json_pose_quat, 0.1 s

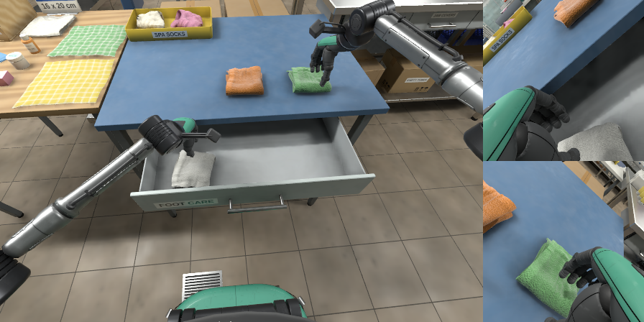R 705 -294 875, -2 0 -100, 100 5 -2, 57, tips 15 11 124, 21 83 125, 4 83 125, -13 83 121, -27 85 109. L 556 97 756, 9 -1 -100, -99 8 -9, 37, tips 15 -21 124, 21 -73 125, 4 -73 125, -12 -73 122, -28 -75 109. Base. Head -5 47. Camera 136 -13 1267, 57 -5 -82, -8 -100 1
{"right": {"position": [0.705, -0.294, 0.875], "rotation": [0.008, -0.690, -0.724, 0.006], "gripper": 0.057, "thumb": [0.015, 0.011, 0.124], "index": [0.021, 0.083, 0.125], "middle": [0.004, 0.083, 0.125], "ring": [-0.013, 0.083, 0.121], "little": [-0.027, 0.085, 0.109]}, "left": {"position": [0.556, 0.097, 0.756], "rotation": [0.030, -0.678, 0.733, -0.035], "gripper": 0.037, "thumb": [0.015, -0.021, 0.124], "index": [0.021, -0.073, 0.125], "middle": [0.004, -0.073, 0.125], "ring": [-0.012, -0.073, 0.122], "little": [-0.028, -0.075, 0.109]}, "base": [0.000, 0.000, 0.000], "head": [-0.080, 0.820]}

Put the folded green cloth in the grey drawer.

{"right": {"ring": [-0.012, 0.083, 0.122]}, "left": {"position": [0.549, 0.096, 0.782], "rotation": [0.044, -0.677, 0.733, -0.050], "index": [0.021, -0.072, 0.125], "middle": [0.004, -0.073, 0.126], "little": [-0.028, -0.074, 0.109]}}
